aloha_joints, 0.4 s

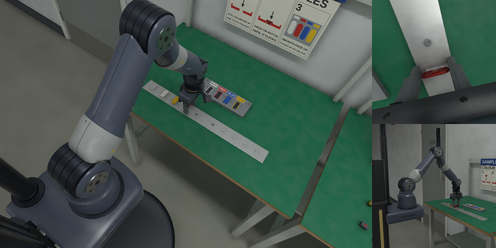R joints 2 51 85 0 44 -93, 537 -19 24, 0 0 -100, -100 -1 0, 44. Torso joints 507. Base. Camera -13 -318 849, 48 27 -84, 57 -82 7
[0.040, 0.898, 1.482, -0.002, 0.760, -1.615, 0.40, 0.507, 0.000, 0.000, 0.000]

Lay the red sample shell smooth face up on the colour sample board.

[0.041, 0.902, 1.481, -0.005, 0.759, -1.614, 0.37, 0.506, 0.000, 0.000, 0.000]
